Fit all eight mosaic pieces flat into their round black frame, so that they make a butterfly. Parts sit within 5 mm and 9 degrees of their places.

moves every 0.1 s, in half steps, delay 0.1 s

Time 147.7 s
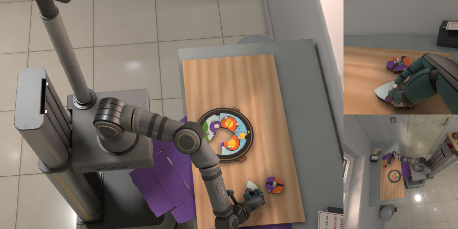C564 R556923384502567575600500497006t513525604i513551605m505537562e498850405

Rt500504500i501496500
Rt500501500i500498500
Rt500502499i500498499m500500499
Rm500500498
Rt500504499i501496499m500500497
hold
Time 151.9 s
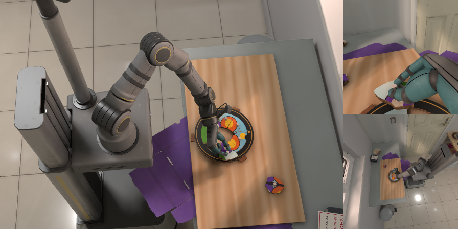C564 R532911417564566460447500415003t513527605i514548606m505537559e474815465

R481502531500550500500
R484502532500548500500
R484500532500548500500e535520475
R485500531500548500500e541520464
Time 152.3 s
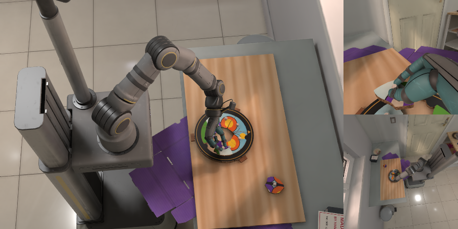C564 R528911422550566444425500434003t513527605i514548606m505537559e478818463

R485502529500548500500e547522454
R486506526500548500500e545528460
R487510525502546499500e541532464
R489518520502540499500e538536467
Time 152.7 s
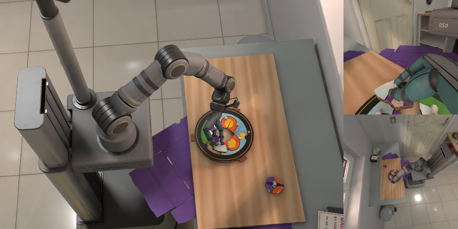C564 R525912427532566432410500457003t513527605i514548606m505537559e485821457

R493522514500534500500e534538469
R495524509500524500500e528534474
R497526503e523530478
R498520501e512518488
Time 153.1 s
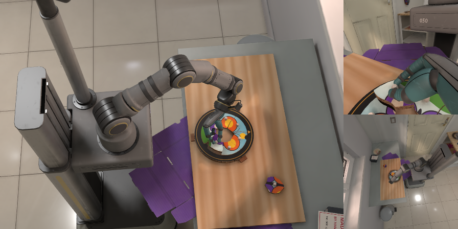C564 R523915430519566427403500475003t513527605i514548606m505537559e491827452

hold
hold
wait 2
R498500496502502499500
R498502496503502497500
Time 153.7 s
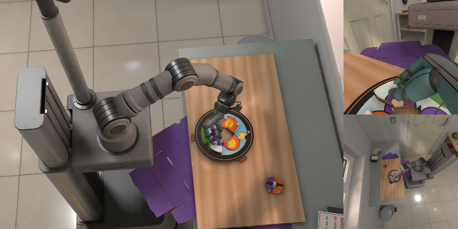C564 R523917430519566427403501476003t513527605i514548606m505537559e493830450

R496502495e502492486
R497504497503500497500e506496484
R499506498e508500483
R501510497e508506488
